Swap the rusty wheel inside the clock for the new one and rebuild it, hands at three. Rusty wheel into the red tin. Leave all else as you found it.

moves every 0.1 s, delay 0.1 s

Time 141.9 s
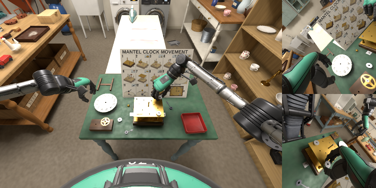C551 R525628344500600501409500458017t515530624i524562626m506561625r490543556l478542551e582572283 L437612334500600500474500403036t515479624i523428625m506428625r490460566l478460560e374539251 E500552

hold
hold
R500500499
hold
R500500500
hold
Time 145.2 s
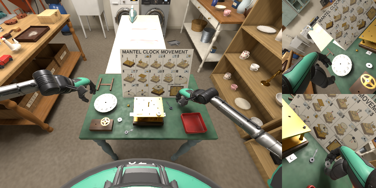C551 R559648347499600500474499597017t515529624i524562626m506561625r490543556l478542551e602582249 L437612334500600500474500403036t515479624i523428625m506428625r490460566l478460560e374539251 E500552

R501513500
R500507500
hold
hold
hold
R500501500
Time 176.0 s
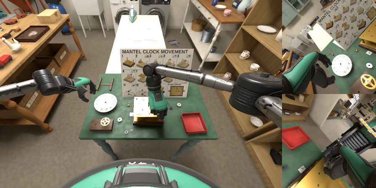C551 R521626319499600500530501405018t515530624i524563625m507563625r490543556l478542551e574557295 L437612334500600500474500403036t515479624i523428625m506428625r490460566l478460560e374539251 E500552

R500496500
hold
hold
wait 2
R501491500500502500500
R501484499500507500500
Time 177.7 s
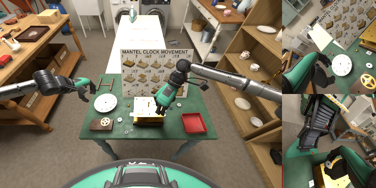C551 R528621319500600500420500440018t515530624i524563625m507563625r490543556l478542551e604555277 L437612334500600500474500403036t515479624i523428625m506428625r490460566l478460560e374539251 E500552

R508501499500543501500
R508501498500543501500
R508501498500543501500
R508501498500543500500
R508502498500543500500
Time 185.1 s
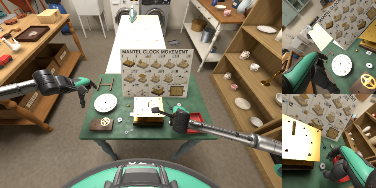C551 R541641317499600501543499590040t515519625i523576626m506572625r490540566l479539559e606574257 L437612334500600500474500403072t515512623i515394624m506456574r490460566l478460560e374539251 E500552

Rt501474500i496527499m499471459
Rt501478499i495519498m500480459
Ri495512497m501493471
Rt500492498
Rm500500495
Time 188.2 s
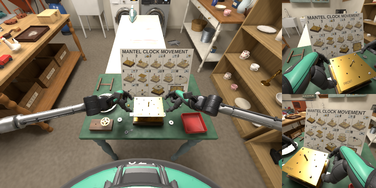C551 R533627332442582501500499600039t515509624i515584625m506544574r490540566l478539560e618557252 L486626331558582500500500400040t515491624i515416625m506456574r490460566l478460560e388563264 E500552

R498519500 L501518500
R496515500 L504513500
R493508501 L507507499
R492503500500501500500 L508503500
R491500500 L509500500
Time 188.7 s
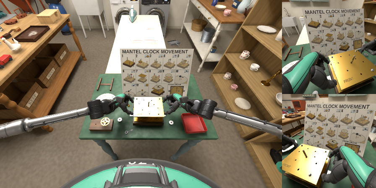C551 R531634332442582501500499600039t515509624i515584625m506544574r490540566l478539560e616562253 L488633331558582500500500400040t515491624i515416625m506456574r490460566l478460560e391567265 E500552

R491500499 L509499500
R493499500
Rt502500500 L505499499
Rt503500500 L504499499t503500500
Rt504500500 Lt504500500
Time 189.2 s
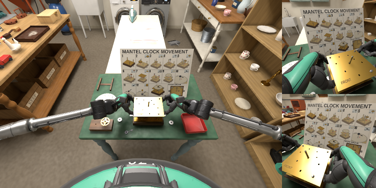C551 R529634332443582501501499600040t512509624i514584625m506544574r490540566l478539560e615563253 L490633332557582500501500400040t513491624i514416625m506456574r490460566l478460560e392568265 E500552

R496499499i502501501 Li502500500
Rt505500501 Lt504500500
Lt505500500
R496497499t505500500 L504496499i502500501
R496493499t504501500 L504493499t506500501i503500501
R496490499t503508500i502493500m500500498r500500498l501500498 L504489499
R496487499t503514499i502486499m500500497r500500497 L504487499
R495484498t503518498i502482498m500500497l501500497 L505483499t504499500i502501500e498491505
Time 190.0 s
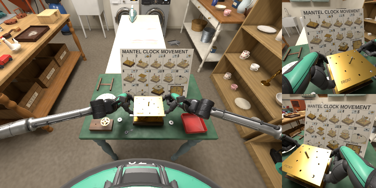C551 R530632332443582501502500600037t513512624i514584626m506544573r490540565l479539559e616562253 L490631331557582500501500400040t514491625i515415626m506456574r490460566l478460560e391567265 E500552

R495478498t503510499i502488499m500500497r500500497 L504478499t502492500i501507500m500500499r500500499l501500499
R496474499t502500500i501498500m500500497r500500497l501500497 L504474499t502485499i501513499m500500497r500500497l501500497
R496475499t502493501i501503501m500500497r500500497 L504474499t503482498i501515498
R496480498t502492501i501505501m500500497r500500497l500500498 L503480499t502491499i501508499m500500497r500500497
Rt502493501i501506501m500500497r500501498l500501498 L503488499t502501500i501500500m500500497r500500497l500500498
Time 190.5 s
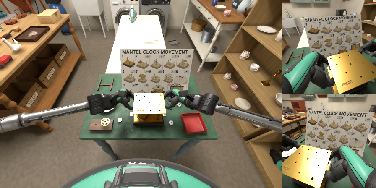C551 R529622332442582501502499600024t513520624i515574625m506544568r490540561l479539555e618558253 L490621332557582500501500400022t514478623i515427625m506456571r490460563l479460557e389562266 E500552

R497495499500499500500t502494501i500506500m500500499 Lt501506501i500495501m500500497l500500498
Rt502494500i500505500m500500501r500501501l500500501 Lt502507501i501495501m500500497r500500497l500500498
Ri501505500m500500503 Lt502507501i501495501m500500497r500499498l500499498
Ri501504500m500500503r500500503l500499503 Li501496500m500500499r500499499l500499499
Rt503497500m500500503 Lt502505500i501496500m500500501r500499501l500500501
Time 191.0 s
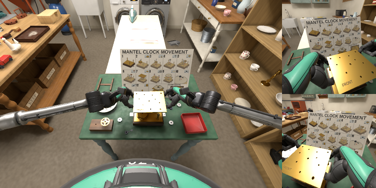C551 R529621331443582501501500600033t512514624i514580625m506544568r490541561l479540555e618557253 L490620331557582500501500400030t513484624i514422625m506456567r490459559l479460554e389562266 E500552

Rr500500502 Lm500500503r500500502l500501502
Ri501502500m500500502l500500501 Lt502504500i501497500m500500503r500500503l500501502
Rr499500501 Lm500500503l501500502
Rt503497500l500500501 Lr500500502
Rm500500501r500500501 Lm500500502
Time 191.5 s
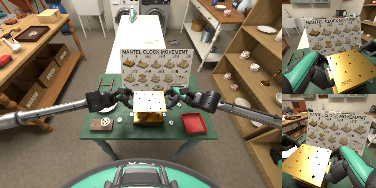C551 R529621332443582501501500600034t512513624i514581625m506544572r490541563l478539557e618557253 L490620331557582500501500400035t513487624i514419625m506456571r491459563l479460557e389562266 E500552

Rt503497501r500500501 Ll500500501
R494496500 L500496500500501500500r499500501
R484490501500501501500 L489490503500503500500
R471486502500502501500 L477485507500504500500m500500501
R459487503500504501500l501500501e481521519 L464487510500505500500t502502500i501499500
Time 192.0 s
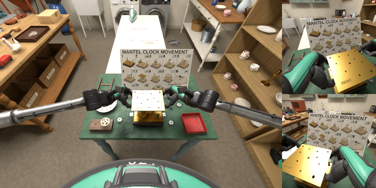C551 R522618332442582502504500600036t513512624i514581625m506544572r490541564l478539558e616560255 L483617333557582498498500400035t513488624i514418625m506456572r490459564l479460558e385558265 E500552

R452493504500505501500 L458493511500506500500
R448498505500505501500 L454499512500506500500
R449503505500505501500i501502500 L455501513500507500500l500501501
R450505505500505501500 L457504513500507500500
R452507505500505501500e458527518 L458506513500506500500
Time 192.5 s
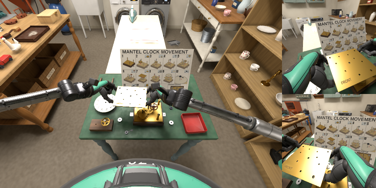C551 R501618335442581507512500599036t512512624i514582625m506544572r490541564l479539559e601575264 L463617339556583493488499401036t513488624i514417625m506456573r490459564l478461558e379546260 E500552

R451509505500505501500e456524517 L457509512500505500500
R451511505501505500500e454523515 L457510512500506500500
R451513504500506500500e451522511 L457512512500506500500
R451515504500506501500e451519509 L458514512500506500500
R452517505500505501500e450515506 L459517511500506501500
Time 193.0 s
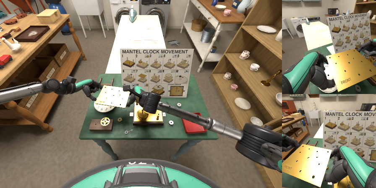C551 R478625338442581512522501598036t512511624i514582625m506544572r490541564l479539559e578585271 L440623346555583488480499402037t513488624i514417625m506456573r490459564l478461559e378546259 E500552

R456522505501504501500e452512503 L463522510500506501500
R466529503501504501500e460510499 L472530508
R476535502e469508496 L483537505500503500500
R487535501500501500500e478507495 L493537501
R494530500e485505495 L500531500
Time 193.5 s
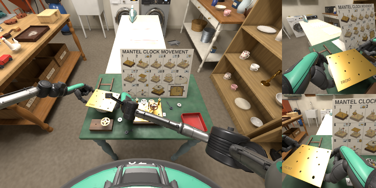C551 R464641340442580515527501596037t512511624i514582625m506544572r490541564l479539559e561590270 L426639349553583484474498403037t513488624i514417625m506456573r490459564l478461559e384557263 E500552

R497524499e490503496 L503525499
R498519499e492502497 L504520498
R497513500e493502498 L503515498
R497509500e494501499 L504512497500501500500
R498505501 L504511496
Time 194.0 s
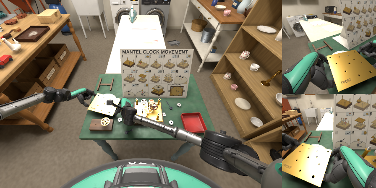C551 R463651340443580515527501596037t513511625i514582625m506544572r490541564l479539559e557592269 L426648350553583486475500403038t513489624i514416625m506456573r490459564l478461559e387562265 E500552

R498501501
L504501501
hold
hold
hold
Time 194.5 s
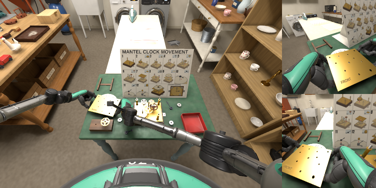C551 R464651340443580515527501596037t512511624i514582625m506544572r490541564l479539559e557592269 L426650350553583485475499403038t513489624i514416625m506456573r490459564l478461559e388563265 E500552

R498498500 L503499499
R501498500 L500499500
R505498499 L497499501
R509498498 L494498502
R510498497 L492497502
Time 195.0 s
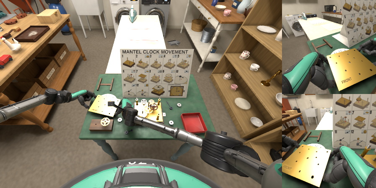C551 R465651339442580515526501596038t515510625i515583625m506544572r490541564l479539559e559592268 L425650350553583484474498403038t514489624i515417625m506456573r490459564l478461559e389564265 E500552

R510497497t500499500i500501501m500500502r500500502l500500501 L492494501t501502500i500499500m500500502r500500502l501500501
R508492497 L494489501
R505482498i500501500 L496480501
R502474499e510496505 L498476500r500501501
R500479500e506496506 L500482500
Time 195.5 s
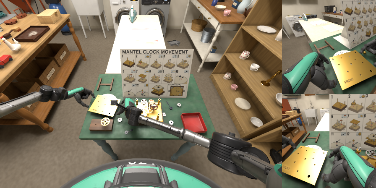C551 R469644338442580515527501596039t515510625i515584625m506544574r490541566l479539560e565591268 L422643350553583484474499403040t515491624i515416625m506456575r490459566l479461560e386560264 E500552

R500491500500500500500 L501492500
hold
hold
hold
R500493500
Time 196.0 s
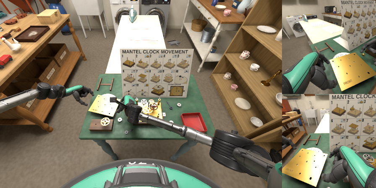C551 R469642338442580515527501596039t515510625i515585625m506544574r490541566l479539560e565591269 L422641351553583484474499404040t515491624i515416625m506456575r490460566l479461560e385558263 E500552

R500487499
R500488500
hold
hold
hold
Rt500499500i500501500m500500501
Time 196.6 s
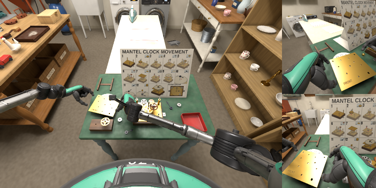C551 R469639339442580515527501596040t515510625i515585625m506544574r490541566l479539560e566590269 L422641351553583484474499404040t515491624i515416625m506456575r490460566l479461560e385558263 E500552

Rt500494500i502506501m500501511
Rt500487500i505511501m499511532
Rt501487500i506517499m499539547
Rt501485499i506515498m500559538
Rt500489498i504510498m501552518
Rm501525502
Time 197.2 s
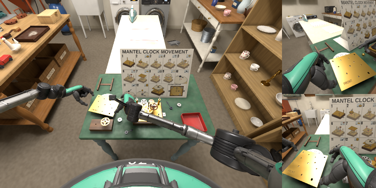C551 R468639339442580515527501596089t516493624i522604625m505588625r490541566l479539560e566590269 L422641351553583484474499404040t515491624i515416625m506456575r490460566l479461560e385558263 E500552

Rm501510499
hold
hold
hold
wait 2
R505479499500498499500t500509501i500493501m500495500
